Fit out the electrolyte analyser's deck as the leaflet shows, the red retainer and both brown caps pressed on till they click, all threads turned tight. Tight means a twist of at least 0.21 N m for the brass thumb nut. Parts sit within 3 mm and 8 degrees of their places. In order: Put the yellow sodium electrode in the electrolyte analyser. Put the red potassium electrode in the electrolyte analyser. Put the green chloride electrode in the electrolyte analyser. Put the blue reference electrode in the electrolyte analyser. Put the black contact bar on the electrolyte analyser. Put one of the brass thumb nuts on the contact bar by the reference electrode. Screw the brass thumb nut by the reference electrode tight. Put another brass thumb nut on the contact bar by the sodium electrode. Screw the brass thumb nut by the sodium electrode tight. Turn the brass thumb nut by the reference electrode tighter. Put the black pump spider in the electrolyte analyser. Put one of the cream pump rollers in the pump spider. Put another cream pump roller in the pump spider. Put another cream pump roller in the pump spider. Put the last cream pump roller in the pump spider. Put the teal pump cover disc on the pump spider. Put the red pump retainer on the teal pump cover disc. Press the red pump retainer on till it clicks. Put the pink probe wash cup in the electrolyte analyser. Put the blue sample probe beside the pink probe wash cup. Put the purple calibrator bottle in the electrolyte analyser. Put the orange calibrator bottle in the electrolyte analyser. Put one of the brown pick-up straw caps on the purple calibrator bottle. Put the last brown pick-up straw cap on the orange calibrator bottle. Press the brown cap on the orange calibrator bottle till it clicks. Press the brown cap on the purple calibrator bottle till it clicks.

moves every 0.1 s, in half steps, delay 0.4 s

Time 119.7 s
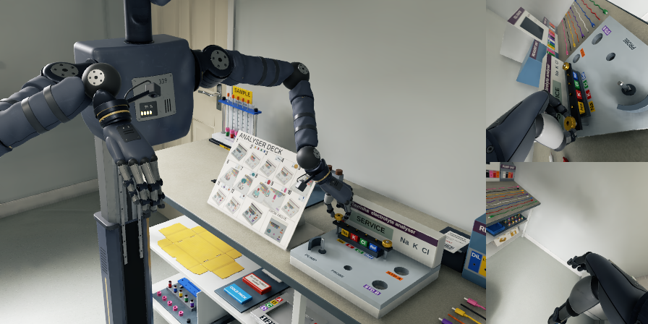C523 R456606469500600500566500424096t515488623i521606624m504606625r487607622l472604602e367592475 L583691608514595526413499549012t515473624i515435625m507455563r490457556l478459551e547594670

Li501508498
Lt500497499i500504499
L498498499t500500499i499500500
Lt500502500i500499500
L500498500t500503500i500498500
L503498499501500498500t500504500i501497500
L506500496504500497500t500508500i500492500m500501503r500501502l500501501
L508502493505500496500t500516501i500484500m500501506r500503503l500502505e507506486
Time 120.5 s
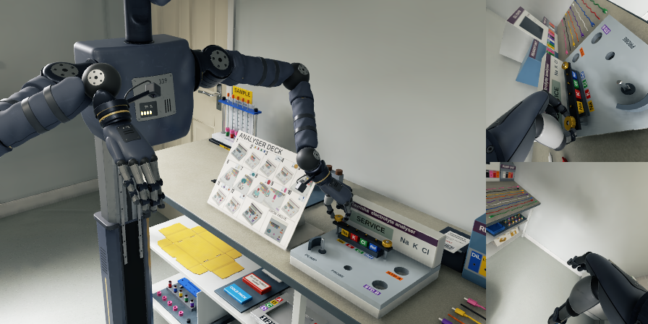C523 R456606468500600500566500424096t515488623i521606624m504606625r487607622l472604602e367592475 L583692608514595526413499549014t515473624i515433626m506455563r490457556l478459551e547595670

L508502493505500494500t500523501i500478500r500502506
L510500494507500495500i500482500m500500506r500501504
L509502496507500495500m500500506l501500502
L510500494507502495500r500500502l501500502
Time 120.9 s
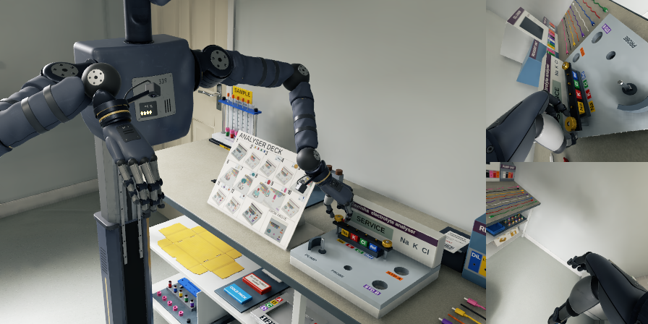C523 R456606469500600500566500424096t515488623i521606624m504606625r487607622l472604602e367592475 L584692608515595528413500549023t515479624i515427626m506456564r490458557l478459551e547595670

L507500495506502496500
L515500497505500496500r500500502l500500502
L527502500r500500502l500500502
L534500499r500500502
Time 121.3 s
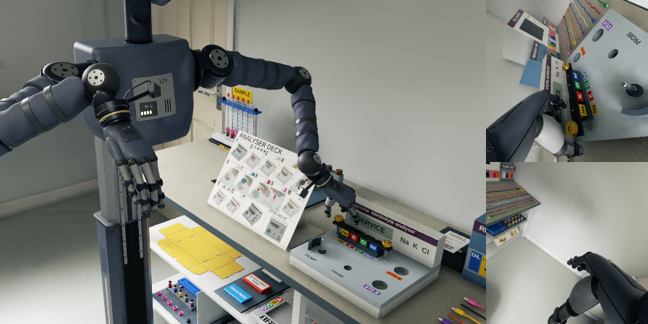C523 R456606468500600500566500424096t515488623i521606624m504606625r487607622l472604602e367592475 L586692607519593532413501549053t515499625i515407626m506456571r490459562l478461556e548597667

L532500498r500500502
L530498490t499498500
L527498482t499494501
L522498475t501490502
